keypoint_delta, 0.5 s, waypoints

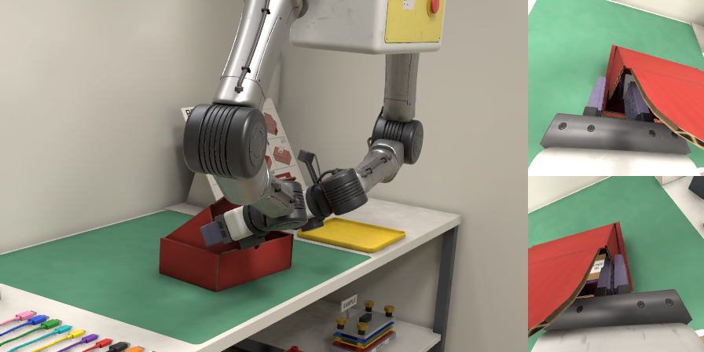R 61 438 1755, -68 47 56, 66 6 75, 2. L -61 437 1595, -70 47 54, 59 -6 81, 32. Camera 546, 1 20 98, 100 -7 0

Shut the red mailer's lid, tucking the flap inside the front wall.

R499500500504501504498500497 L461463442565529526510529500
